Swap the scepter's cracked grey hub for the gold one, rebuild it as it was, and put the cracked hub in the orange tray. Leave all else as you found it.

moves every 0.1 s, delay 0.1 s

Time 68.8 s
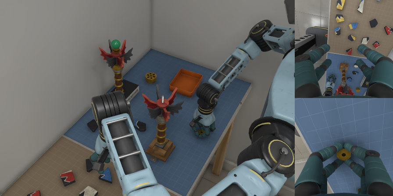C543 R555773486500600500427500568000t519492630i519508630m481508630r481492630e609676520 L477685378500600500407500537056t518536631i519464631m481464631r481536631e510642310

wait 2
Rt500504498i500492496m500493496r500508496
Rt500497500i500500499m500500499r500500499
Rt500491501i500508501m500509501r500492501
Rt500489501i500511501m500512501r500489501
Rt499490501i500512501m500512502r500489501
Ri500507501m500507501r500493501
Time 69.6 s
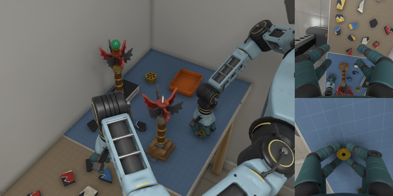C543 R555774486500600500427500568014t519484631i519514631m481514630r481486630e609676520 L477685378500600500407500537056t518536631i519464631m481464631r481536631e510642310

Rt500499500i500503500m500502500r500498500
hold
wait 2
R501485500t500492500i500508500m500509500r500492500
R501470500
R501450500500498500500t500493500
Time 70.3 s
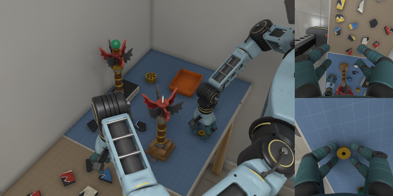C543 R555772486500600500427500568032t519476631i519524631m481523631r481477631e609676520 L477685378500600500407500537056t518536631i519464631m481464631r481536631e510642310

R501437500500496500500m500503500r500496500
R501429500500494500500e515468512
R501425499500492500500r500499500e513467510
R502424499500491499500
R501423499500490499500
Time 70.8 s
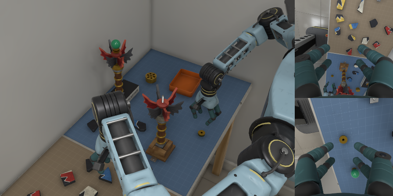C543 R555747486499600500423499563041t519472631i519528631m481528631r481472631e615666524 L477685378500600500407500537056t518536631i519464631m481464631r481536631e510642310

R498423498500490499500
R494424496500490499500
R488425493500490499500
R481427490500490499500
R474430486500489499500
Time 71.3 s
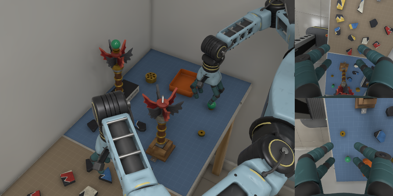C543 R551714484499600500414499552041t519471631i519528631m481528631r481472631e615654526 L477685378500600500407500537056t518536631i519464631m481464631r481536631e510642310

R467435483500489499500e457475494 Le499501501
R457447477500489500500
R447460472500489500500
R440477468500489500500
R435490467500489500500
